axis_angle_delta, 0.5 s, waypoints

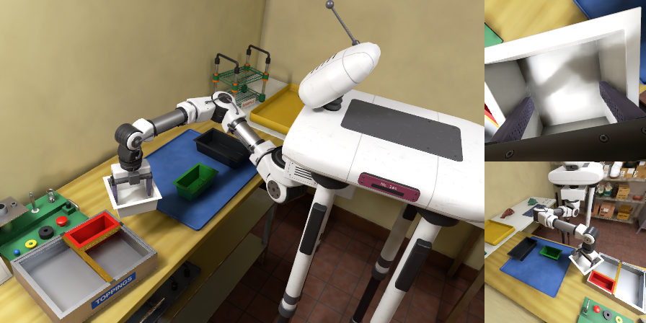R 694 188 158, 0 1 -100, -65 -76 -1, 96. Base. Camera 70 1000 1039, 25 -77 -58, -92 -38 11

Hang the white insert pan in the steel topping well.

position: -3.8 11.8 -0.5; rotation: -0.01 0.00 1.00 19.2; gripper: 10.1
